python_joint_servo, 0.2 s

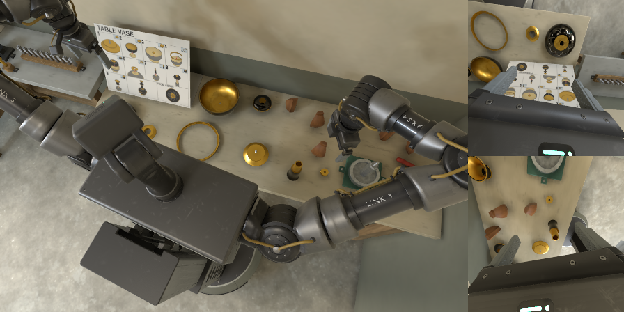R joints 131 47 -127 127 -70 19 -136, 427 -330 273, 0 0 -100, -87 -50 0, 110. L joints 0 132 5 120 -69 37 129, 348 497 387, 0 0 -100, 0 100 0, 110. Torso joints 744. Base. Camera -14 -215 1098, 30 19 -93, 41 -91 -5
right.servo_j([2.294, 0.817, -2.213, 2.209, -1.223, 0.337, -2.369])
right.gripper.move(0.110)
left.servo_j([-0.005, 2.300, 0.088, 2.098, -1.206, 0.652, 2.258])
left.gripper.move(0.110)
torso.move(0.744)
base.move(0.000, 0.000, 0.000)

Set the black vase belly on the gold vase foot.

right.servo_j([2.298, 0.932, -2.300, 2.185, -1.242, 0.265, -2.388])
left.servo_j([-0.004, 2.300, 0.087, 2.098, -1.207, 0.652, 2.257])
